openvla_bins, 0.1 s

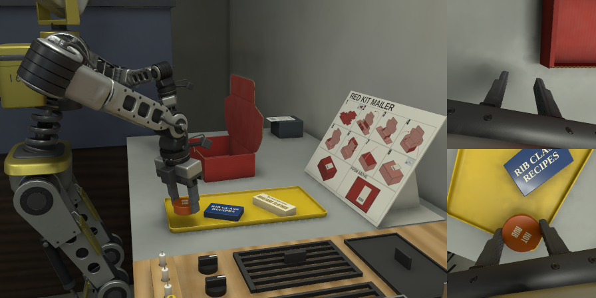R -93 133 1005, 12 90 41, 77 18 -62, 56. L -170 -83 1528, 23 92 30, 10 28 -95, 42. Base. Camera 465, -1 -96 -28

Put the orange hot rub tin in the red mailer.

128 119 125 128 128 128 121 128 128 128 128 128 128 97 128 128 128
